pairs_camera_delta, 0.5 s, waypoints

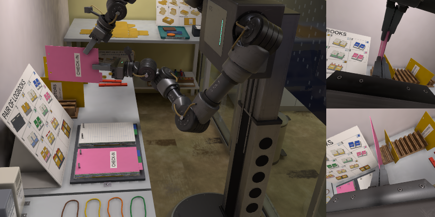R -298 -227 1415, -61 69 39, 6 -46 89, 1. L -270 -169 1444, -100 -7 3, 6 -46 89, 0. Base. Camera 1616, 5 -89 -46

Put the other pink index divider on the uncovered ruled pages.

R: position x=+1 y=-2 z=-2 grip=+21 | L: position x=+0 y=+0 z=+0 rotation rx=-0.2 ry=+0.1 rz=+0.1 | base forward=+0 left=+0 turn_left=+0.0
